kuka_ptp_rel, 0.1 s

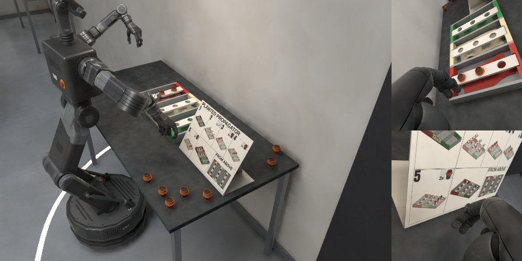R joints 63 94 -103 138 26 -82 124, 243 -442 129, -1 0 -100, 46 -89 0, 52, tips 15 13 125, 23 80 126, 6 80 125, -10 41 66, -22 40 59. L joints 66 41 -31 70 89 -103 -55, 522 295 333, -1 0 -100, -20 98 0, 72, tips 15 -3 124, 24 -90 126, 6 -90 125, -10 -40 66, -21 -39 60. Torso joints 391. Base. Camera -545 -1579 1157, 53 61 -59, 76 -65 1

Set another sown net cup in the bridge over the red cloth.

R: PTP_REL {A1 0.95, A2 2.87, A3 -1.01, A4 -1.85, A5 0.35, A6 3.14, A7 -2.09}
L: GRIP(71.7)
